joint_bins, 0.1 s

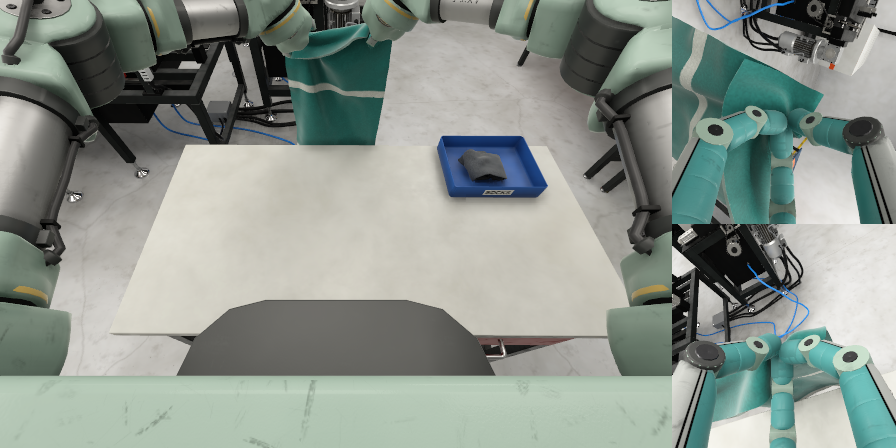R joints 102 15 -108 67 -147 58 27, 809 -97 1211, 86 0 -51, -43 -55 -72, 0, tips 0 -11 144, 3 3 141, -7 3 143. L joints 99 15 -108 66 -150 58 104, 811 93 1189, 86 0 -51, 38 68 63, 0, tips 0 12 145, 7 -2 142, -3 -4 142. Torso joints 484. Base. Head 0 57. Camera 99 0 1506, 54 0 -84, 0 -100 0

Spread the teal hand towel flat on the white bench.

131 132 127 142 134 137 127 29 128 128 128 128 128 128 128 128 128 132 131 125 139 139 136 125 30 128 128 128 128 128 128 128 128 128 128 128 128 128 128 128
